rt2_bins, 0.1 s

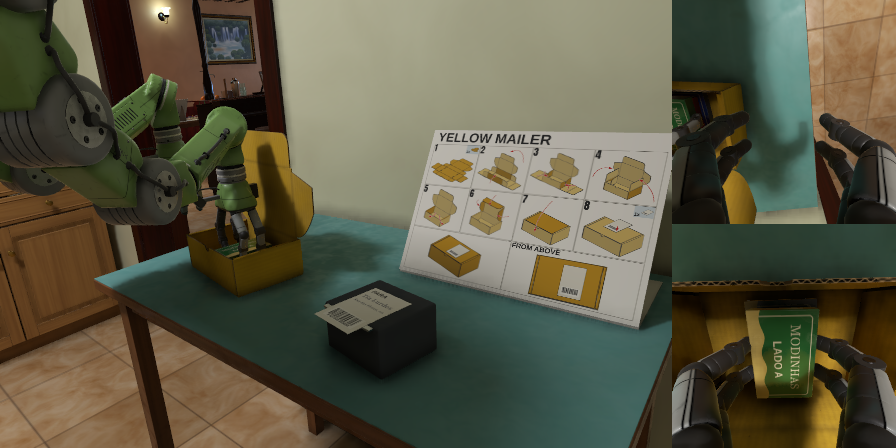R 483 49 50, 0 0 -100, 13 99 0, 63, tips 19 -40 146, 18 39 146, -18 39 146, -18 -40 146. L 470 254 127, 5 -1 -100, 13 99 0, 78, tips 18 47 146, 18 -47 147, -18 -47 147, -18 47 146. Base. Camera -49 -793 388, 67 68 -29, 70 -71 -8

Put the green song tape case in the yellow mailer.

0 128 128 128 128 128 128 158 128 118 132 128 143 136 128 143 136 128 114 135 131 130 130 128 121 131 84 128 131 128 128 124 128 128 124 128 128 131 128 128 128 128
